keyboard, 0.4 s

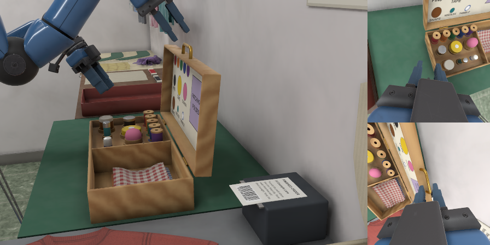R -15 92 936, 54 84 10, 82 -55 16, 22. L -234 261 1155, 58 80 -14, -22 -1 -97, 33. Base. Camera 1177, -1 31 95, 100 3 0

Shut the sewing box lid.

R> d12 f22 w11 k1 j3 L> d1 w59 e1 j1
